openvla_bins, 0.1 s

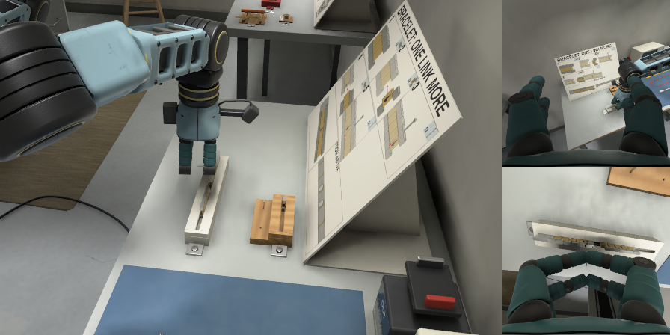R -88 5 784, -7 80 60, 5 60 -80, 0, tips 19 -5 109, 19 6 109, -19 6 109, -19 -6 109. L -175 -399 748, 88 47 -9, -42 65 -64, 112, tips 19 66 131, 19 -66 131, -19 -66 131, -19 66 131. Base. Camera 527, 3 -80 -60

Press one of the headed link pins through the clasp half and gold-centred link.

128 129 127 128 138 136 0 128 128 128 128 128 128 128 128 128 128 128 128 128 128 128 128 128 128 255 128 128 128 128 128 128 128 128 128 128 128 128 128 128 128
